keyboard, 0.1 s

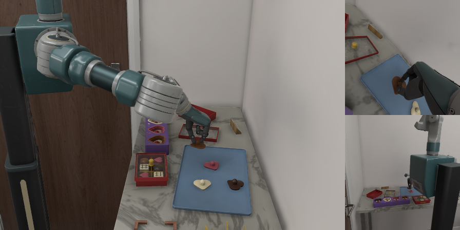R 97 623 1149, 1 100 -1, 99 -1 17, 4, tips 15 34 125, 15 61 126, 7 45 65, -10 41 59, -21 41 53. Base. Camera 716, 1 42 91, 100 -1 0

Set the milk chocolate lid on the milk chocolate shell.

> a21 r1 w11 e1 x4
